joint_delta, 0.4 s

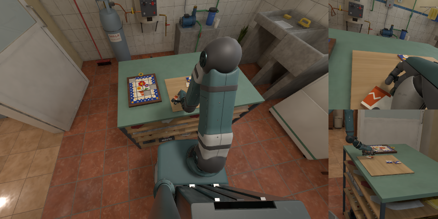R joints -5 33 143 -49 37, 509 69 29, 32 39 -86, 90 -41 14, 32, tips 16 14 109, 16 79 110, 6 44 74. Torso joints 608. Base. Camera 7 172 723, 50 -1 -87, -2 -100 0

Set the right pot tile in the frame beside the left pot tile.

R503511504488643499t500500500i500500500m500500500 B500500500
